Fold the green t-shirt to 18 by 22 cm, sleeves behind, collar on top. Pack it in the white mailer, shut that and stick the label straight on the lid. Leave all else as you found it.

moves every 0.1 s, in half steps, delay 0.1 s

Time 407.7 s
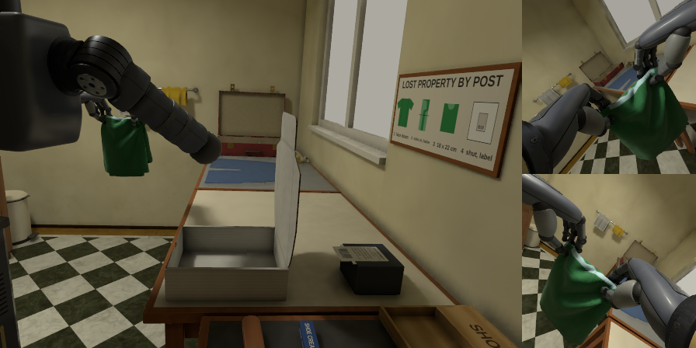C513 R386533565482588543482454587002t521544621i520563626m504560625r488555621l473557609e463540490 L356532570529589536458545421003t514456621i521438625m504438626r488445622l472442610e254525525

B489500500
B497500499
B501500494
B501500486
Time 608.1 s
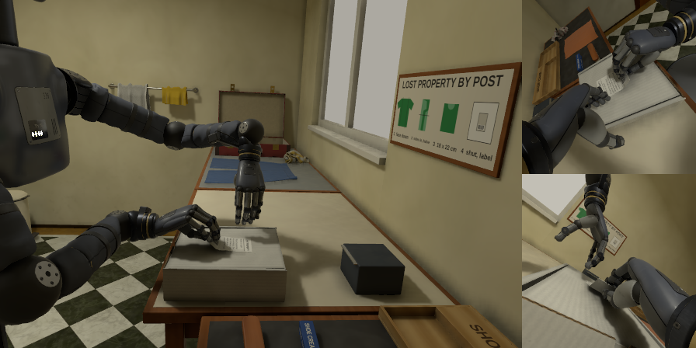C513 R476586445582557505557418503000t515542623i521552625m503553625r488553620l472550610e420572361 L489579471487598515484483597079t515500624i521406626m504407625r488406621l473407608e432538533

hold
hold
L500500496
R500500500 L499500491
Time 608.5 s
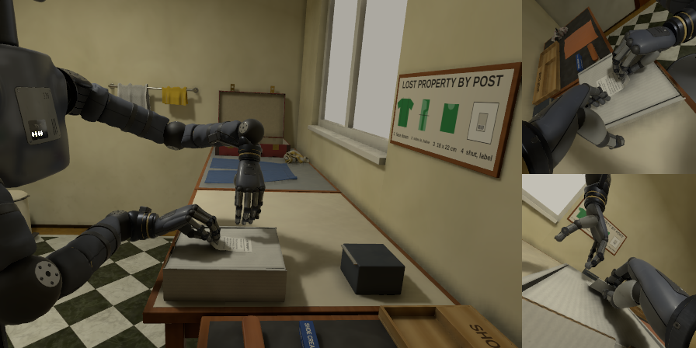C513 R476586445582557505557418503000t515542623i521552625m503553625r488553620l472550610e420572361 L489579471487598515484483597079t515500624i521406626m504407625r488406621l473407608e432538533

R500500500500502500500 L501500486
L501502483502502499500
R500502500 L502502480
L503504477
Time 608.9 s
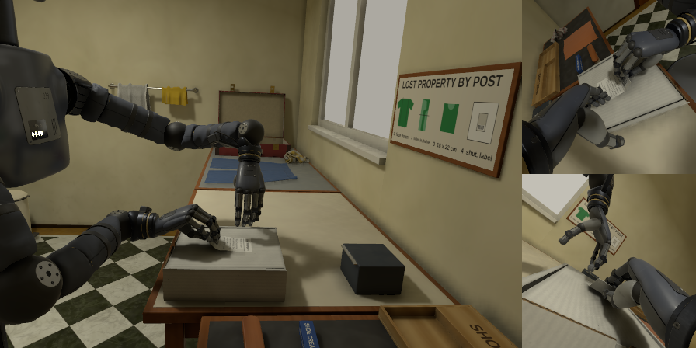C513 R476586445582557504557418502000t515542623i521552625m503553625r488553620l472550610e420572361 L490579467488598516485483597079t515500624i521406626m504407625r488406621l473407608e433538531

R500502500500502500500 L502504476
L502506476501502502500
L502506480
L502506480500500500500
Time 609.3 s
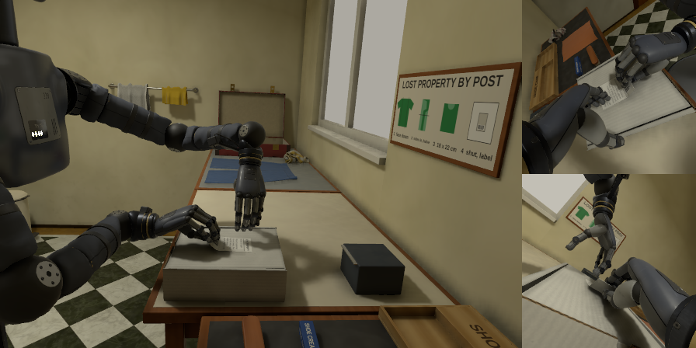C513 R476586445582557504557418502000t515542623i521552625m503553625r488553620l472550610e419573362 L490580463487598516486482597079t515500624i521406626m504407625r488406621l473407608e435539528

L500510481
L500514481
L500514484
L500514488
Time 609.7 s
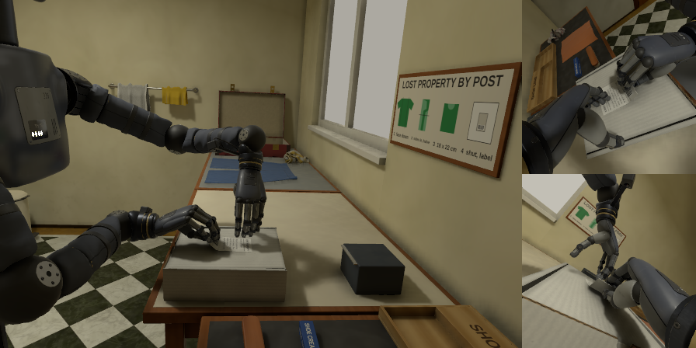C513 R476586445582557504557418502000t515542623i521552625m503553625r488553620l472550610e419573362 L490582458487598516486482597079t515500624i521406626m504407625r488406621l473407608e436540525

L500512493
L500508493
L500504496
hold
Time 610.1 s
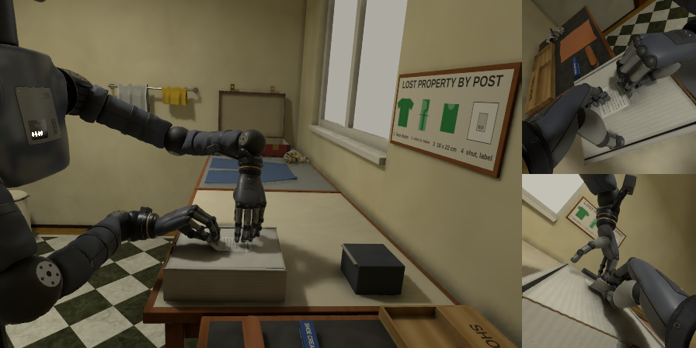C513 R476586445582557504557418502000t515542623i521552625m503553625r488553620l472550610e419573362 L490585457487598516486482597079t515500624i521406626m504407625r488406621l473407608e436541523

hold
L500500500
L500504500
L500508500
L498510501
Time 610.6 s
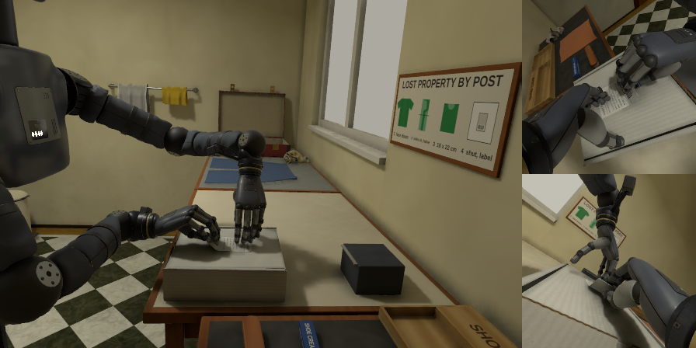C513 R476586445582557504557418502000t515542623i521552625m503553625r488553620l472550610e419573362 L490585457487598516486482597079t515500624i521406626m504407625r488406621l473407608e436541523

L498508501
hold
L501504502
hold
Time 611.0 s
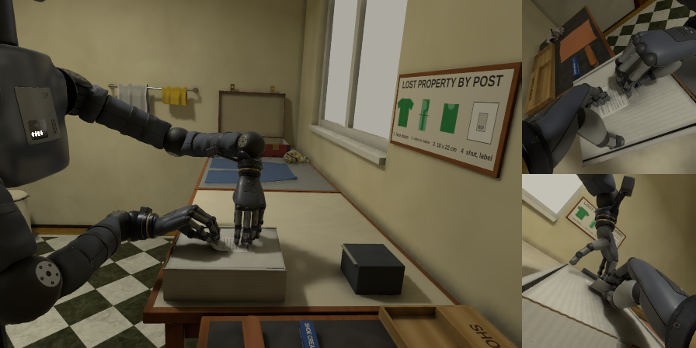C513 R476586445582557504557418502000t515542623i521552625m503553625r488553620l472550610e419573362 L490586457488598515486483597078t515500624i521406626m504407625r488406621l473407608e436542523

hold
L498504501
Lm499499501
hold
Lm500498501
hold
